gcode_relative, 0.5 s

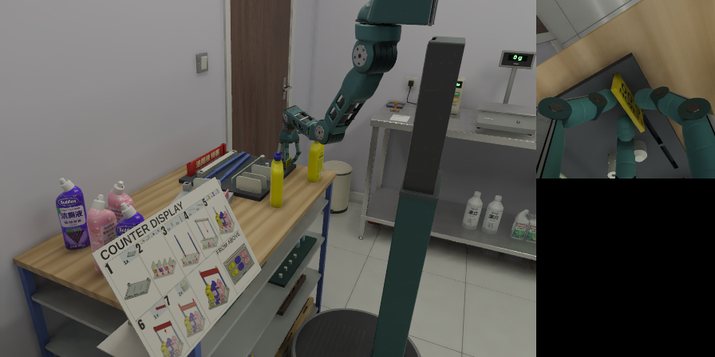R 468 -339 48, 0 -1 -100, -50 87 -1, 22, tips 0 -19 153, 17 10 152, -17 10 153. Base. Camera -140 1268 718, 37 -84 -41, -91 -41 2

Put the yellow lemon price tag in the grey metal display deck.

G91 G1 X0.0 Y0.2 Z-0.8 A0.0 B0.0 C0.0 S11.4
M100 (thumb) 0.0 5.4 0.1
M100 (index) -4.0 -1.7 0.0
M100 (middle) 5.2 -2.7 0.1
